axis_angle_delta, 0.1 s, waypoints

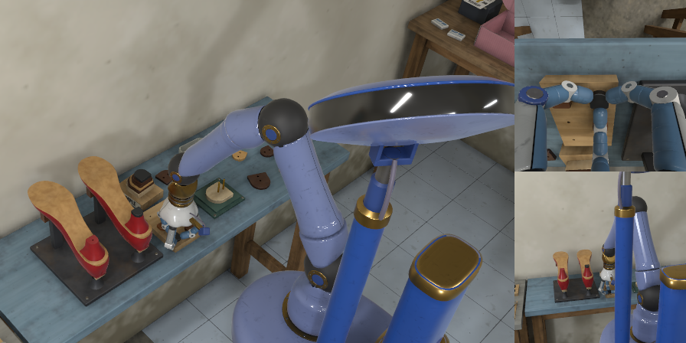R 456 70 19, 7 0 -100, 53 85 3, 18, tips 0 -18 132, 14 8 132, -14 8 132. Base. Camera -392 917 1373, 44 -59 -68, -73 -67 12

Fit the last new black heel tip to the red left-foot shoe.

position: 0.0 0.0 3.2; gripper: 0.3; thumb: 0.0 1.2 -0.8; index: -1.9 -1.1 -1.5; middle: 1.7 -1.0 -1.4
base: 0.0 0.0 0.1
